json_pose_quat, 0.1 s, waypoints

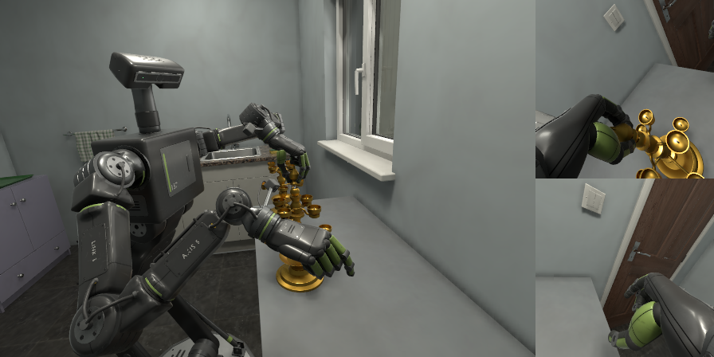R 553 -262 250, 43 16 -89, 86 -38 35, 41, tips 15 8 124, 15 85 125, 6 43 74, -10 40 66, -22 39 60. L 452 40 345, 7 1 -100, -100 6 -7, 14, tips 15 -30 124, 23 -58 125, 5 -58 125, -10 -43 56, -22 -42 51. Base. Camera 555 -708 572, -23 93 -28, 97 22 -8
{"right": {"position": [0.553, -0.262, 0.250], "rotation": [0.058, 0.799, 0.553, 0.230], "gripper": 0.041, "thumb": [0.015, 0.008, 0.124], "index": [0.015, 0.085, 0.125], "middle": [0.006, 0.043, 0.074], "ring": [-0.010, 0.040, 0.066], "little": [-0.022, 0.039, 0.060]}, "left": {"position": [0.452, 0.040, 0.345], "rotation": [0.029, -0.686, 0.727, -0.023], "gripper": 0.014, "thumb": [0.015, -0.030, 0.124], "index": [0.023, -0.058, 0.125], "middle": [0.005, -0.058, 0.125], "ring": [-0.010, -0.043, 0.056], "little": [-0.022, -0.042, 0.051]}, "base": [0.000, 0.000, 0.000]}

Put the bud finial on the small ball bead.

{"right": {"position": [0.553, -0.261, 0.250], "rotation": [0.058, 0.799, 0.553, 0.229], "gripper": 0.042, "thumb": [0.015, 0.009, 0.124], "index": [0.015, 0.086, 0.125], "middle": [0.006, 0.044, 0.074], "ring": [-0.010, 0.040, 0.065], "little": [-0.021, 0.039, 0.060]}, "left": {"position": [0.452, 0.040, 0.339], "rotation": [0.030, -0.686, 0.727, -0.020], "gripper": 0.000, "thumb": [0.016, -0.046, 0.119], "index": [0.022, -0.050, 0.122], "middle": [0.006, -0.050, 0.122], "ring": [-0.010, -0.044, 0.056], "little": [-0.021, -0.041, 0.052]}, "base": [0.001, -0.001, 0.001]}
